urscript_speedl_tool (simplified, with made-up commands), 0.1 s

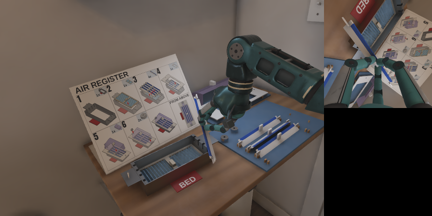R 83 385 569, -56 75 35, -49 -64 59, 7, tips 0 -16 152, 3 2 150, -13 8 152. Base. Camera 525, -6 49 87, 99 12 0

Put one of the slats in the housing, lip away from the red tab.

speedl(in_tool([0.127, 0.011, 0.034, -0.03, -0.40, 1.36]), a=5)
rq_move(255)
set_thumb([0.000, 0.000, 0.000])
set_index([0.000, 0.000, 0.000])
set_middle([0.000, 0.000, 0.000])
set_base([0.000, 0.000, 0.00])
